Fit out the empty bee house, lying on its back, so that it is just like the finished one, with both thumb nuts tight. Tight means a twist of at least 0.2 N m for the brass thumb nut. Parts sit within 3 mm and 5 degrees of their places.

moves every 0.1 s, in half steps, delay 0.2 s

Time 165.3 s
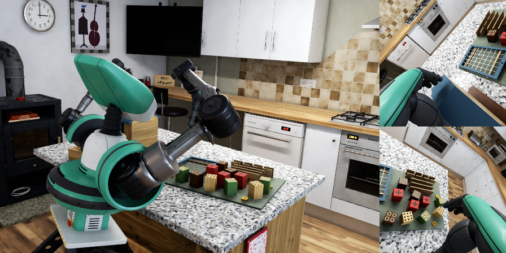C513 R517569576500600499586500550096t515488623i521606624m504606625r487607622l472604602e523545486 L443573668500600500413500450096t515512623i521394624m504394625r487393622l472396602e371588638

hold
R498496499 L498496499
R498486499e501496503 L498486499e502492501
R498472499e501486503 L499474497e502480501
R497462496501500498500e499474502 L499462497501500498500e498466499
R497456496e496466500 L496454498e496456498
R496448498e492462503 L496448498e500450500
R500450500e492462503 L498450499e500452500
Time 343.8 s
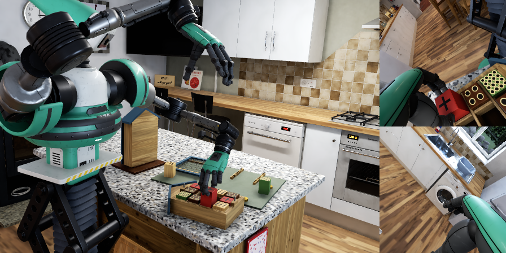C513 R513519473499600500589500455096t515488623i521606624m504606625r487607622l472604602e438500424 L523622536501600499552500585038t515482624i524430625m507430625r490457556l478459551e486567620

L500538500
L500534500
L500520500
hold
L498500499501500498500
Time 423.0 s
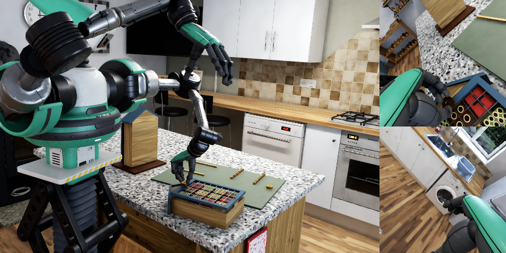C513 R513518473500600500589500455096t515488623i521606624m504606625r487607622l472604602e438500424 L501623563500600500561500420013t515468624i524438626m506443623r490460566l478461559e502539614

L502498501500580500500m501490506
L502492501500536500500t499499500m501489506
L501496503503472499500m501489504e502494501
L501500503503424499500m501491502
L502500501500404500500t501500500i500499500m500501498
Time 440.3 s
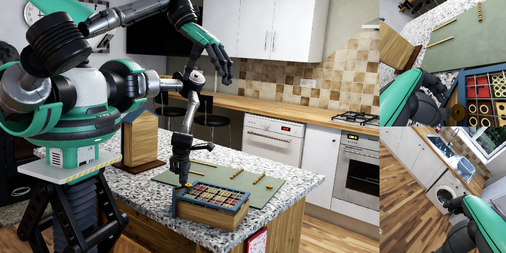C513 R513518473500600500589500455096t515488623i521606624m504606625r487607622l472604602e438500424 L500626565499600502504502400014t515469625i524441625m506441625r490460566l479461560e505538610

L504478497t504503501
L504482497t504501500
Lt503499500
Lt500496499
Lt497494499
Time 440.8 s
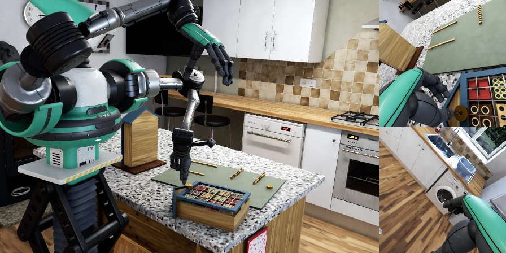C513 R513519473499600500589500455096t515488623i521606624m504606625r487607622l472604602e438500424 L501621564500600502504502400018t518473626i524441625m506441625r490460566l479461560e504537611

Li500499500m500499500
L510500485500490500500t498502499i500494500m500493500
L527502458500476500500t499508499i500490500m500490500
L528502456500454500500
L514500476498430499500
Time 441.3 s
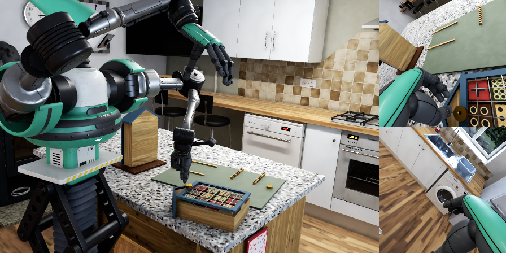C513 R513518473499600500589500455096t515488623i521606624m504606625r487607622l472604602e438500424 L502622562500600502510502400018t515470625i524437625m506437625r490460566l479461560e506537607

L504500493499416497500
L499500502500412500500e487502522
L498500504498412499500
L501498503498412499500
L500498500500412500500
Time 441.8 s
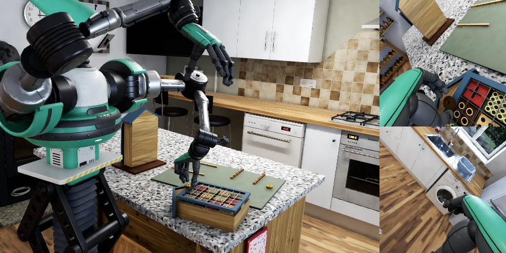C513 R513519473499600500589500455096t515488623i521606624m504606625r487607622l472604602e438500424 L505622557499600502570502429031t515476624i524430625m506431625r490460566l479461560e505538609

L500500500500412500500
L499500502500434500500
L499500502498470499500
hold
hold
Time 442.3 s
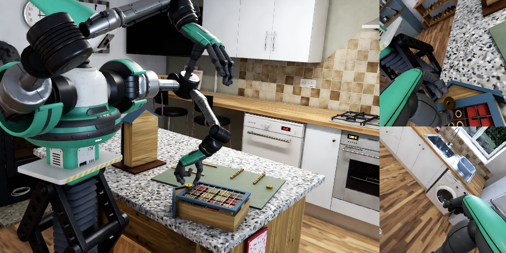C513 R513519473499600500589500455096t515488623i521606624m504606625r487607622l472604602e438500424 L505622558499600502600501491031t515476624i524430625m506431625r490460566l479461560e498539618

hold
L502506501
L502512501
L499512502
L497510501
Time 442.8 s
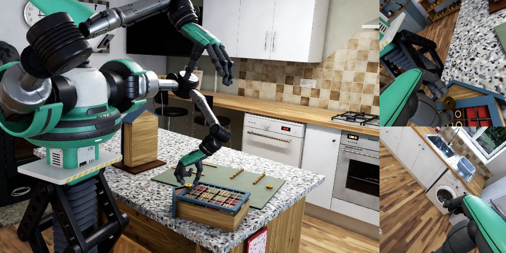C513 R513519473499600500589500455096t515488623i521606624m504606625r487607622l472604602e438500424 L505623558499600501600501491031t515476624i524430625m506431625r490460566l479461560e498540618

L498506499
hold
hold
hold
Lt500495500i500505500m500505500
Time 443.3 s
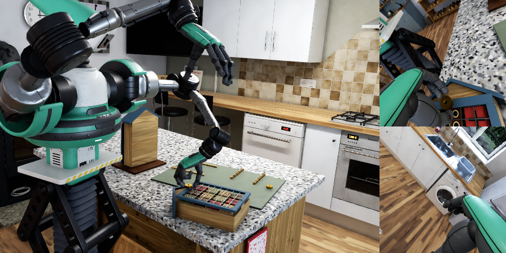C513 R513519473499600500589500455096t515488623i521606624m504606625r487607622l472604602e438500424 L505625558499600501600501491031t515476624i524430625m506431625r490460566l479461560e498540617

Lt500490500i500510500
Li500505500m500505500
Lt500501500i500503500m500505500
Lt501494498i499505499m500504499
Lt502480493i498511496m499509495r500500498l500500498
Lt503474490i498513495m499511494r500500497
L500500500t502475491r500500497l501500497
Li498513496m500510496r500500497
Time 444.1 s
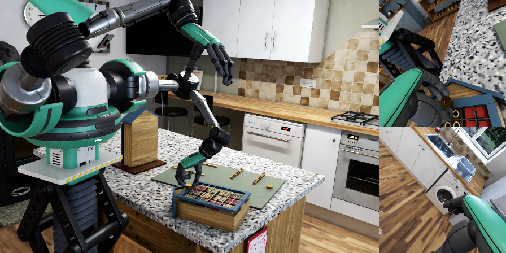C513 R513519473499600500589500455096t515488623i521606624m504606625r487607622l472604602e438500424 L505625558500600501600501491019t515471624i524437625m506437625r490460565l479461559e498540617

Lr500500497l501499497
Lr500500497
hold
L500504500r500499497l500500498
L500510500
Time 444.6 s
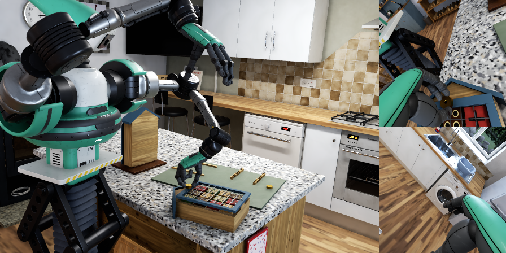C513 R513519473499600500589500455096t515488623i521606624m504606625r487607622l472604602e438500424 L505625558500600501600500491018t515470624i525437625m506437625r490460560l479460555e498540617

L500512500502508501500t502474490i497514495m500511495l500500498e510498489
L499510502502524501500t502471489i497516495m500512495r500499498l500499498e516498481
L499508502500538500500t503468487i497517494m500513495e521494475
L499508502500542500500t502466485i497518493m500514494r500499499e522496473
L501508503500542500500r500499499l500499499e519500476
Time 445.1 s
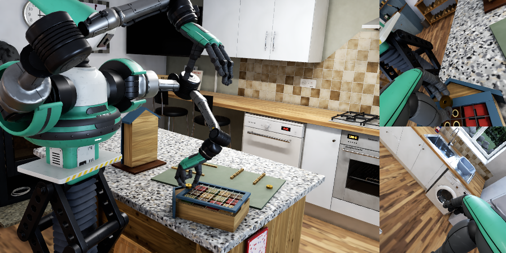C513 R513518473500600500589500455096t515488623i521606624m504606625r487607622l472604602e438500424 L505625557499600501598501480018t517470624i524437626m506438624r490459557l478459552e501539614

L501508503500542500500t498467485i496519493m499512495e515506478
L501508503499534502500e512500484
Lt496468486m500514494r499499500
hold
L498504499t494469486i497517493
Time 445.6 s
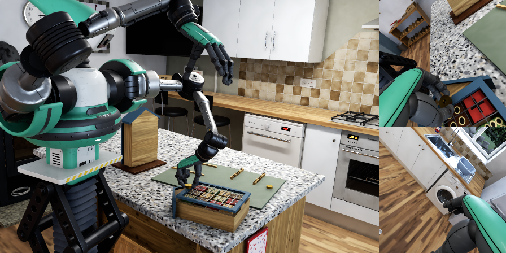C513 R513519473499600500589500455096t515488623i521606624m504606625r487607622l472604602e438501424 L505626558499600501587501450016t521468623i524438625m505437624r490458556l478458551e504539610

L498504499500502500500
L498502499t496484495i499509497m500508497
L498496499t501500500i501500500m500501500
L498492499t500501500i500499500m500499500
L498488499t500501500i499498500m500499500
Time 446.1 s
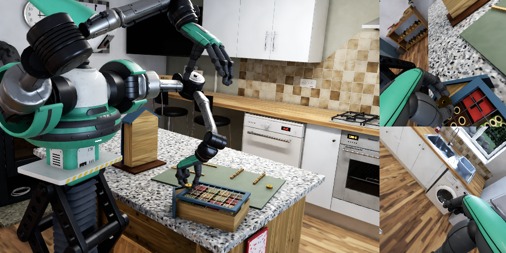C513 R513519473499600500589500455096t515488623i521606624m504606625r487607622l472604602e438500424 L505625558499600501586501449018t521470624i524438625m506436625r489457556l478458551e504539610

L505478503500504500500t499501500i499498500m500498500
L518466509500510500500t499501500i500498500m500498500
L540466522500520500500t497508500i500491500m500492500r500502503l500501503
L568480538500530500500t496512500i500487500m500488500r500501503
L585492548502536501500t496510500m500491500r500502506l501502506
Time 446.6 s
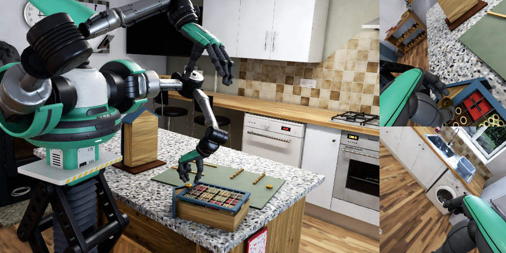C513 R513519473499600500589500455096t515488623i521606624m504606625r487607622l472604602e438500424 L509619560499600501582501443027t520474624i524433625m506432625r490458557l478458551e503537612

L590498553503538499500t497506500i500495500m500495500r500500504l501501504
L593500552501538498500r500500502l500500503
L593500552501538498500r500500502l500500502e502494496
L593500552501540498500e506490492
L593500552501540498500t499500500r500500502
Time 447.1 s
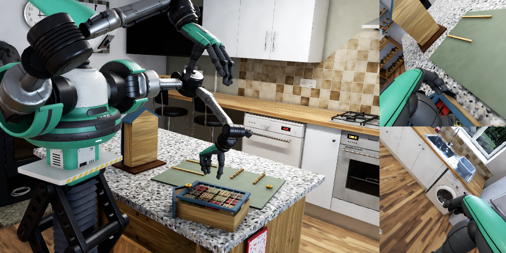C513 R513519473499600500589500455096t515488623i521606624m504606625r487607622l472604602e438500424 L533618573499600501559501419047t516484624i524422625m506422625r490459562l478460557e503537612

L592502554501538498500r500500502l501500501
L594500555501538498500
L594500553501540498500
L593500552501540498500r500501501l500501501
L593502552501540498500
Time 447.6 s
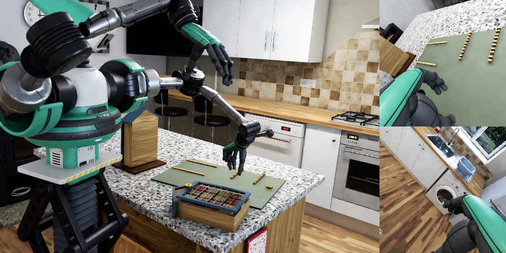C513 R513519473499600500589500455096t515488623i521606624m504606625r487607622l472604602e438500424 L557618587499600501527501404047t515484624i524422625m506422625r490459565l479460559e504535610

L593504552501540498500
L593512552501540498500
L591520551501538498500
L585534548500538496500
L576548541500538496500
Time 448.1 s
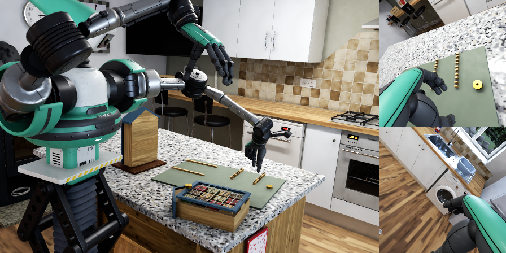C513 R513519473500600500589500455096t515488623i521606624m504606625r487607622l472604602e438500424 L581621601498600501492501400047t515484624i524422625m506422625r490460566l478461560e508538605

L554558531501534498500
L532558516501526498500
L514546507499518497500
hold
L500506500501502498500
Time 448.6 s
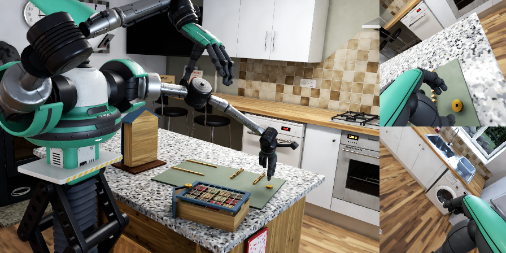C513 R513519473499600500589500455096t515488623i521606624m504606625r487607622l472604602e438500424 L593634608499600500467500406047t515484624i524422625m506422625r490460566l478461560e511546598

hold
hold
L501514498498500499500t500495500i500505500m500505500
L501528498
L499536497498500499500i500505500m500505500
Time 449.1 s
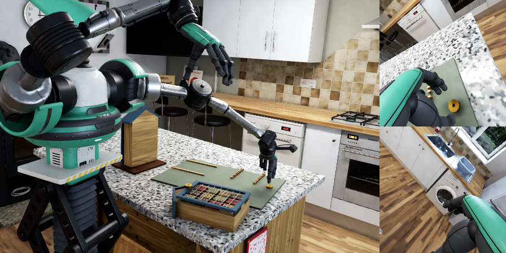C513 R513519473499600500589500455096t515488623i521606624m504606625r487607622l472604602e438500424 L594636608500600500466500406045t515483624i524424625m506423625r490460566l478461560e511547597

L501534498t500500501i500501500m500501500
L500528500t500493499i500504499m500504499r500500499l501500499
L500522500t500499500i500501500m500502500r501500500l501500500
L498512499t500495499i500503500m500503500
Lt500501501i500499501m500499501r500500501
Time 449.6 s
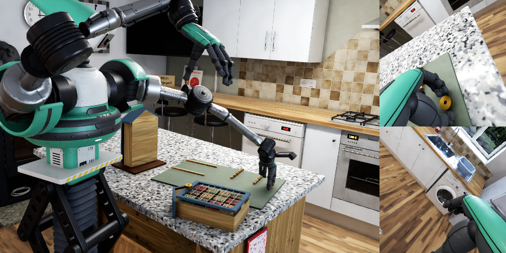C513 R513519473499600500589500455096t515488623i521606624m504606625r487607622l472604602e438500424 L594644608500600499466500406032t515477624i524430625m506430625r490460565l479461559e511552593

hold
Li500499500
Lt500498500i500503500m500502500
L500504500t500495500i500506500m500505500
L500502500
Lt500495500i500506500m500505500
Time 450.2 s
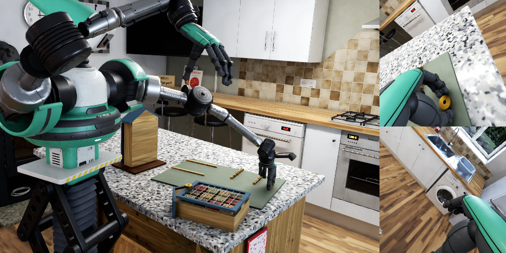C513 R513519473500600500589500455096t515488623i521606624m504606625r487607622l472604602e438500424 L594644608501600499466500406028t515475625i524431626m506432625r490460566l479461560e511552593

Lt500495500i500506500m500505500
Lt500500499i500506500m500499500
L498498499t500495499i499503499m500502499
L497478496500496500500t501488497i499504498m500504498r500500498l500499498
L496450494500492500500t502482495i499507497m500507497r500500497l501500497
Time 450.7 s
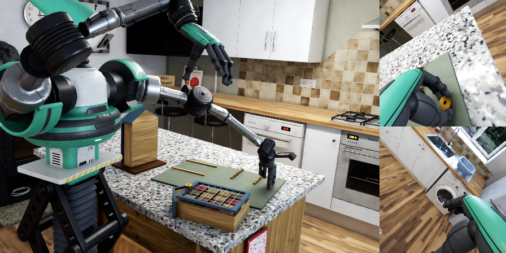C513 R513519473499600500589500455096t515488623i521606624m504606625r487607622l472604602e438500424 L594644608500600499466500406022t515473625i524438626m506435625r490460566l479461560e511552593

L490426484500488500500t502487496i499506498m500506498r500500497l501500497
L480416468499486502500t502487497i499507498r500500497l501500497
L468422447499484502500t502486496i498508498m499507498r500500497
L459436429499482502500t502484495i498509497m499508497r500500497l500500498
L454452417500482500500t502482495i498510497m499509497r500500497l500500498
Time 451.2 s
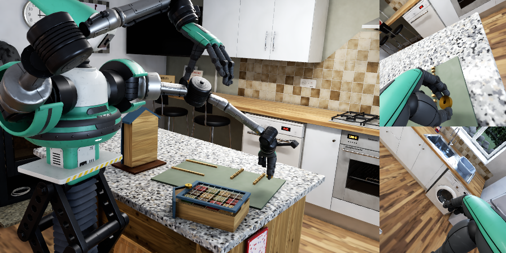C513 R513519473499600500589500455096t515488623i521606624m504606625r487607622l472604602e438500424 L590626601500600499476499403019t515471624i524437626m506436625r490460562l479461555e510541600

L449466413500482500500l500500498
L446478409499480502500m500508497r500499497l500499498
L445488407498480504500l500499498
L446494405499482502500
L446498405501482503500r499499499l500499499e515496461
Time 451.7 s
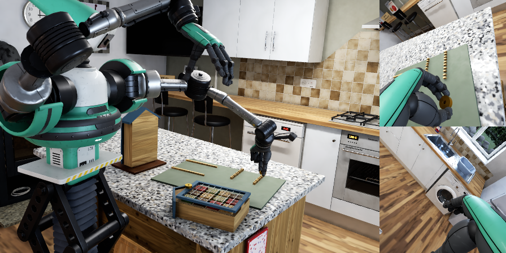C513 R513519473499600500589500455096t515488623i521606624m504606625r487607622l472604602e438500424 L577618578501600499493499400019t515470624i524437626m506436625r490459558l479460552e511537599

L446498405499482502500e518494453
L446500405499482502500
L445502407499482502500r500498499l500499499
L445500407499482502500
L447502412499482502500
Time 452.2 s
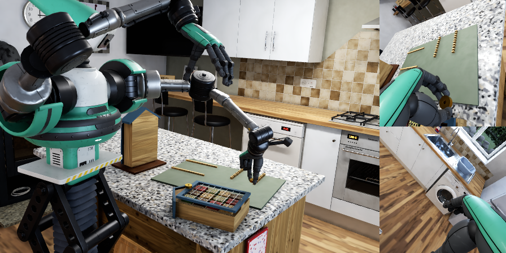C513 R513519473499600500589500455096t515488623i521606624m504606625r487607622l472604602e438500424 L563618553501600499509499400019t515470624i524437626m506436625r490458556l478459551e515537587

L453506419499484502500
L465516440500486500500
L476524462500490500500
L489518481
hold
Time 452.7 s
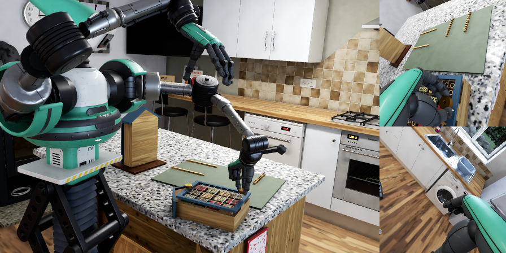C513 R513519473499600500589500455096t515488623i521606624m504606625r487607622l472604602e438500424 L552621535501600500523500403019t515470624i524437626m506436625r490457556l478458550e517540575

L500500500
hold
hold
L502500501
L504504502
L501508503
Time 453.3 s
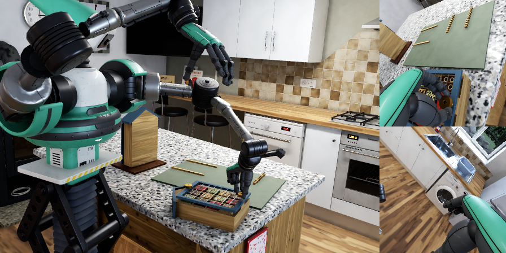C513 R513519473499600500589500455096t515488623i521606624m504606625r487607622l472604602e438500424 L552622534500600500523499403019t515470624i524437626m506436625r490457556l478458550e517541574

L499510502
L500510500
L500508500500502500500
L500504500500514500500
L500502500500534500500
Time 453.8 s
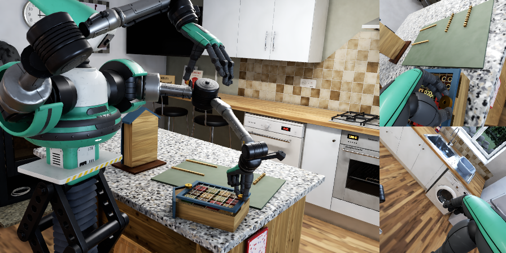C513 R513519473499600500589500455096t515488623i521606624m504606625r487607622l472604602e438500424 L552624535500600500523500403019t515470624i524437626m506436625r490457556l478458550e517542574

L500500500500564500500
L500500500500590500500
L500500500500602500500
L500500500501604498500e490468553
L500500500501606498500
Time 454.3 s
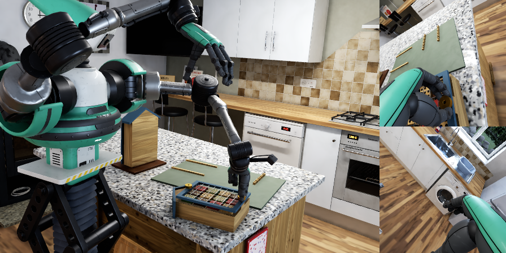C513 R513519473499600500589500455096t515488623i521606624m504606625r487607622l472604602e438500424 L552625535500600499461499408019t515471625i524438626m506437625r490457556l478458550e516538582

L498500499500606500500e475490583
L498500499500604500500t501482494
L498500499498604499500e455518596
L498500499498604499500
L497500501499598497500e447520581
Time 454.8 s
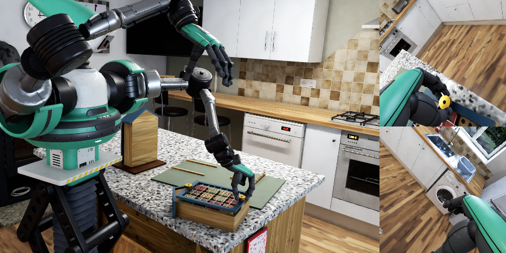C513 R513519473499600500589500455096t515488623i521606624m504606625r487607622l472604602e438501424 L552625534499600500402499479019t515470624i524438626m506436625r490457556l478458550e509536603

L499498502499562497500
L500498500498524499500
hold
hold
L500498500t501487497i499507498m500506498
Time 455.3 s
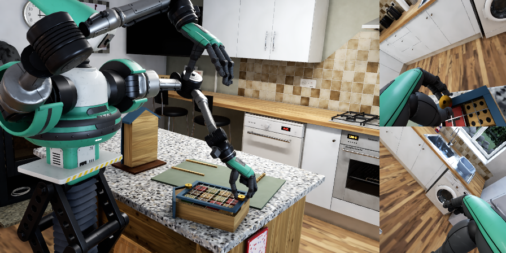C513 R513519473499600500589500455096t515488623i521606624m504606625r487607622l472604602e438500424 L552625534500600499404501526019t515470624i524437626m506436625r490457556l478458550e502538614

Lt500496499i500502499m500502499
L500494500t500501500i500499500m500499500
L500492500502500501500t500501500i500499500m500499500
L498486499504500502500t500501500i500498500m500498500
L498482499t500502500i500498500m500498500
L497488501503500499500t500504500i499494500m500496500r500501501l500501501
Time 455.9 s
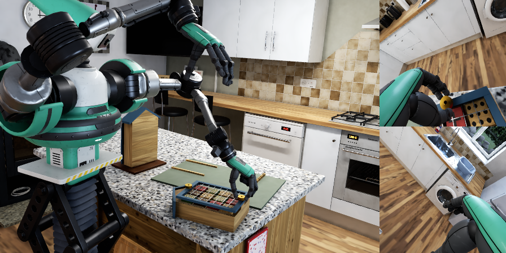C513 R513519473499600500589500455096t515488623i521606624m504606625r487607622l472604602e438500424 L551623534500600500403500526023t515472625i524435626m506434626r490457556l478458550e501538614

L499496502t500503500i499496500m500497500r500501502l501503503
Lr500502506l500501504
Lr500501504l500501503
L500500500500494500500t501496500i500504500m500503500r500501507l501501506
L500500500500460500500t501494500i500506500m500505500
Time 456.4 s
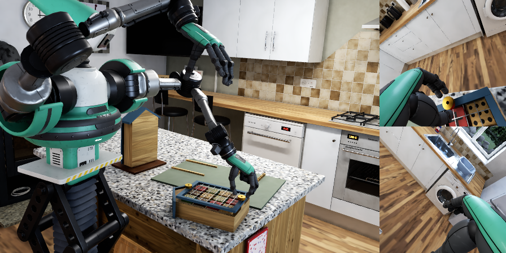C513 R513519473499600500589500455096t515488623i521606624m504606625r487607622l472604602e438500424 L551622535500600501403500526030t514476624i523431626m506430625r490459561l478460554e501537614

L500498500500426500500i500506500m500505500
L501498498500408500500t500495500i500505500m500505500
L501500498501404498500t500493498i500505498m500504498e545502422
L501500498503404499500t500499500i500501500m500502500
L503496499503404499500
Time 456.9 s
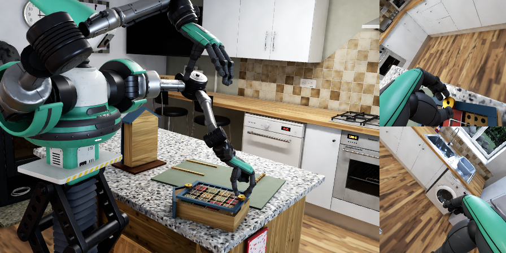C513 R513519473499600500589500455096t515488623i521606624m504606625r487607622l472604602e438500424 L551622535500600501406500465014t515467624i523439625m506438625r490459566l479461559e509538602

L500498500500404500500t500502501
L500498500501404498500
L500500500503406499500
L500500500502406501500
L500500500500406500500e508506448
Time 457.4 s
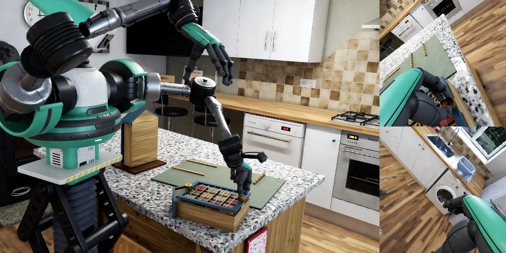C513 R513519473499600500589500455096t515488623i521606624m504606625r487607622l472604602e438500424 L552621535500600501466501406015t515468625i523438626m506438626r490459566l479461559e516543583

L500500500500414500500e507492454
L500504500501456498500e505486471
L500512500500506500500
L500510500499554502500
L500510500499586502500m501500501
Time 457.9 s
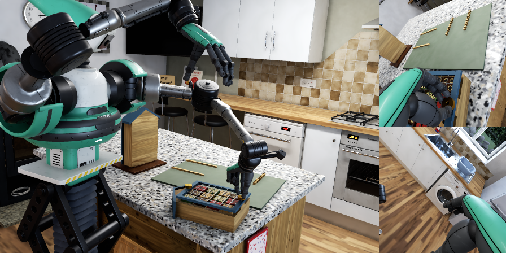C513 R513519473499600500589500455096t515488623i521606624m504606625r487607622l472604602e438501424 L552622535499600502516502401015t515468625i523438626m506439625r490459566l479461559e517543574

L500510500499600502500
L500510500499604502500t499500500
L501510498499604502500
L501510498499604502500m500498502
L498510499499604502500
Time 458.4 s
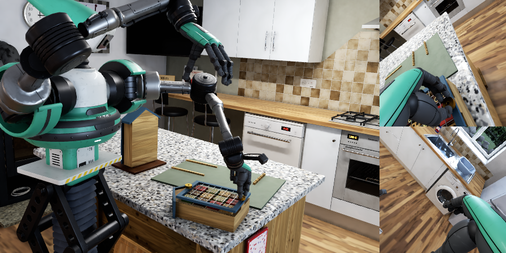C513 R513518473500600500589500455096t515488623i521606624m504606625r487607622l472604602e438500424 L552622535500600502438501422014t515468625i523438626m506440624r490459566l479461559e515537587

L496510498499604502500m501497503
L496510498499604502500t499499499m501496503
L495510497499600502500e452512584
L494502499499580502500m501495504e456520567
L494496499499546502500t500499500
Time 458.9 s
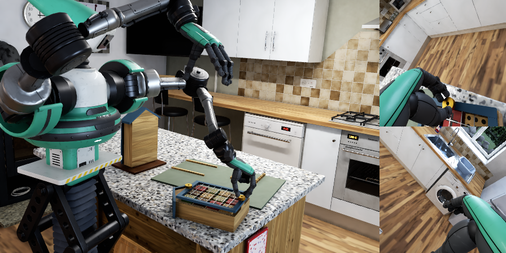C513 R513518473500600500589500455096t515488623i521606624m504606625r487607622l472604602e438500424 L552622535500600502400500501014t515468624i523438626m506441624r490459566l479461559e506536608

L496496498500482500500m500495503
L500500496499422497500
L502500496501394498500e550504415
L501500498501388498500
L501496498501388498500t501501500m500502498
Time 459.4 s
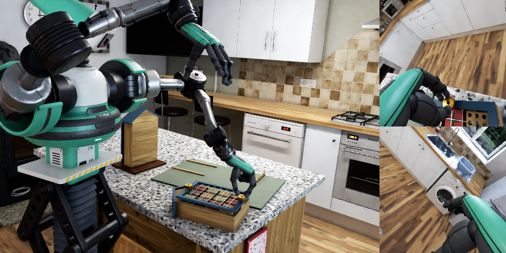C513 R513519473499600500589500455096t515488623i521606624m504606625r487607622l472604602e438500424 L552622535499600501404499472015t514467624i523438626m507436628r490459566l479461559e509538603

L498498499501388498500m500503498
L498498499503388499500
L498498499503386499500
L499498497500386500500e510520438
L498500499500398500500e508506448
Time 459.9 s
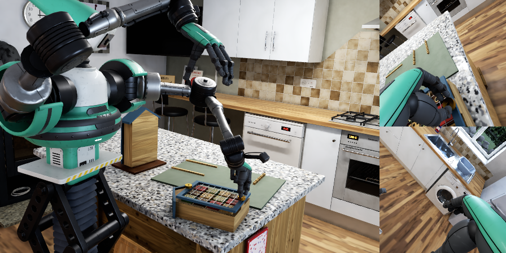C513 R513519473499600499589500455096t515488623i521606624m504606625r487607622l472604602e438500424 L552621535500600501475501403015t515468624i523438626m507438626r490459566l479461559e516543582

L500506500
L502512501500502500500
L499512502500552500500
L500510500500586500500m500500501
L501510498499600502500
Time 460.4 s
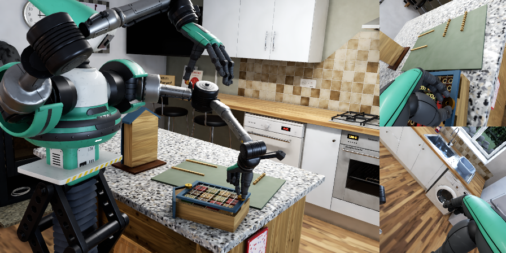C513 R513518473500600500589500455096t515488623i521606624m504606625r487607622l472604602e438500424 L551622535499600502505502400014t515468624i523438626m506440624r490459566l479461559e517543576

L501510498499604502500m500497502
L501510498499604502500i500501499
L500508500499604502500t499499501m501496503
L498508499499604502500m501495503
L498510499499604502500t500497500i500502500m500497502
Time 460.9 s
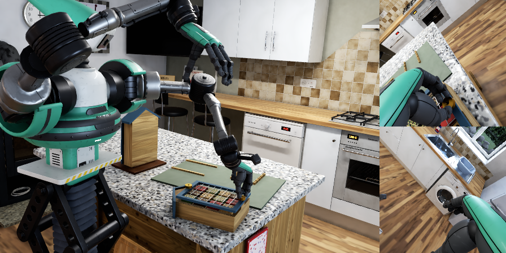C513 R513518473500600500589500455096t515488623i521606624m504606625r487607622l472604602e438500424 L552622535500600502425501434013t515468624i523439625m506442623r490459566l479461559e514538592

L498510499499604502500t501492497i500504499m500500501r500500498l500499498
L496508498499600502500t501494498i500503500r500500497
L496502498499578502500t500497499i500501500m500499501r500500497l501500497
L496494498498552499500i500502500r500500497l500500498
L496494498498528499500t500501500i500502500
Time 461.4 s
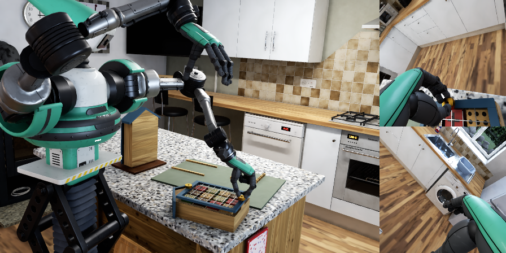C513 R513518473500600500589500455096t515488623i521606624m504606625r487607622l472604602e438500424 L552622535499600502401499513008t516464623i524440625m506443624r490459563l479461557e504536610

L498496499i500499500m500498501r500499500
Lt500504501i500497500m501497501r500500505l500500504
hold
Lr500501503l501501502
Ll500500501
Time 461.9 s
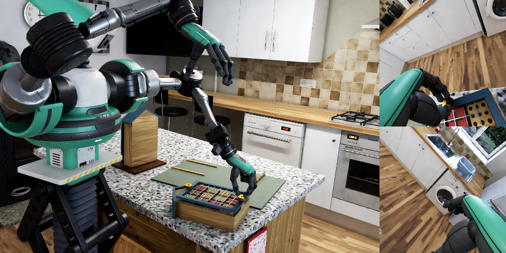C513 R513519473499600500589500455096t515488623i521606624m504606625r487607622l472604602e438500424 L551622534500600501403499525013t515467624i524439625m507439625r490460565l478461559e502536613

L500500500501492498500
L498500499501478498500
L498500499501454498500
L501498498500424500500
L501498498500402500500
